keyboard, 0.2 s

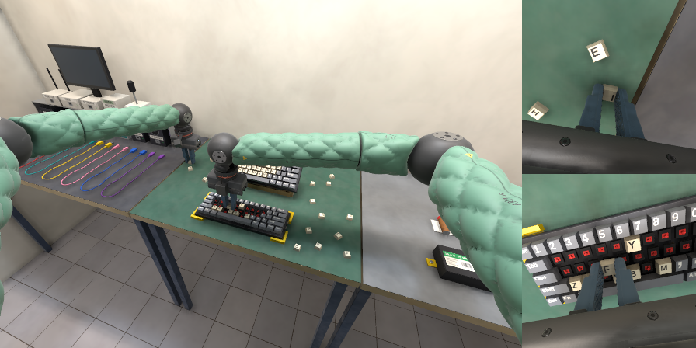R -100 525 533, 0 100 0, 94 0 -33, 16. L -309 554 835, 0 100 0, -97 0 25, 16. Camera 568, 0 60 80, 100 0 0

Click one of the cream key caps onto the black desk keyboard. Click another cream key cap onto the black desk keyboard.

R> f2 x16 L> x16
